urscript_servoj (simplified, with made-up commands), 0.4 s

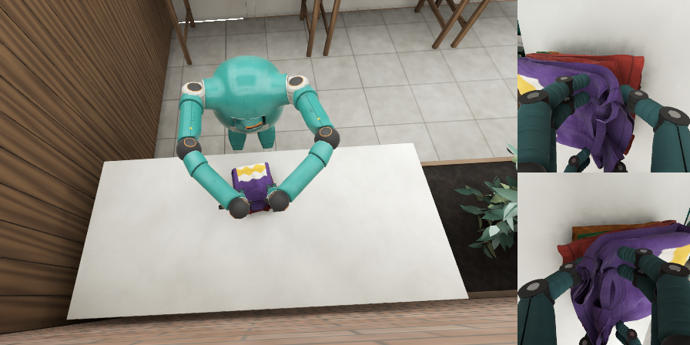R joints 130 31 -96 49 127 -105 -142, 546 -45 900, -42 -6 -91, -90 -11 42, 32, tips 0 -25 146, 12 24 147, -12 24 147. L joints 127 46 -92 67 127 -98 -126, 531 90 899, -41 -6 -91, 91 10 -41, 31, tips 0 25 145, 12 -24 147, -12 -24 147. Torso joints 359. Base. Camera 922 54 1963, -43 -1 -90, 4 100 -4
right: servoj([2.2667, 0.5351, -1.6742, 0.8550, 2.2136, -1.8350, -2.4834])
right: rq_move(191)
right: set_thumb([0.000, -0.025, 0.146])
right: set_index([0.012, 0.024, 0.147])
right: set_middle([-0.012, 0.024, 0.147])
left: servoj([2.2248, 0.7952, -1.6144, 1.1641, 2.2250, -1.7124, -2.2017])
left: rq_move(191)
left: set_thumb([0.000, 0.025, 0.145])
left: set_index([0.012, -0.024, 0.147])
left: set_middle([-0.012, -0.024, 0.147])
set_torso([0.359])
set_base([0.000, 0.000, 0.0000])

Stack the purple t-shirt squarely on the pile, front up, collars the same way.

right: servoj([2.2817, 0.5250, -1.6779, 0.8216, 2.1742, -1.7946, -2.5097])
right: rq_move(187)
right: set_index([0.012, 0.025, 0.147])
right: set_middle([-0.012, 0.025, 0.147])
left: servoj([2.2432, 0.7896, -1.6206, 1.1365, 2.1749, -1.6867, -2.2196])
left: rq_move(187)
left: set_thumb([0.000, 0.026, 0.145])
left: set_middle([-0.012, -0.025, 0.147])
set_torso([0.358])
